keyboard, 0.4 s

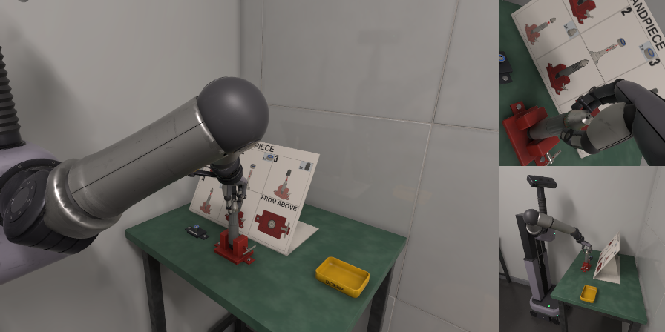R -40 363 720, 0 100 -1, 33 1 94, 25, tips 13 20 104, 19 58 106, 5 56 106, -9 36 47. Camera 509, 0 32 95, 100 -1 0

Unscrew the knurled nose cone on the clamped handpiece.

> d1 e45 z9 thumb 0 -1 0 index 0 2 0 middle 0 3 0 ring 0 -2 7
